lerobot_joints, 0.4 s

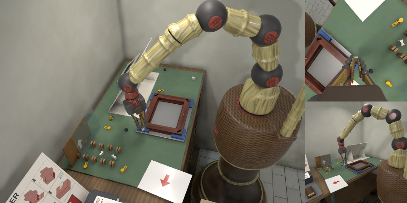R joints -2 18 42 75 1 53 -111, 599 28 93, -15 1 -99, 91 39 -13, 10. Torso joints 297. Base. Camera 576 845 1035, -3 -72 -69, -100 7 -3
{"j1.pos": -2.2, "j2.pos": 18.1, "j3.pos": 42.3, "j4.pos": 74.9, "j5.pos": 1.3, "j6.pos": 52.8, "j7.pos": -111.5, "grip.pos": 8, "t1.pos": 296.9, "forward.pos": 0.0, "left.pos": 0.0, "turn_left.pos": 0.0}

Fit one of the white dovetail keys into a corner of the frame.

{"j1.pos": 2.0, "j2.pos": 18.7, "j3.pos": 42.2, "j4.pos": 75.4, "j5.pos": -0.5, "j6.pos": 54.2, "j7.pos": -116.9, "grip.pos": 0, "t1.pos": 296.8, "forward.pos": 0.0, "left.pos": -0.1, "turn_left.pos": 0.0}
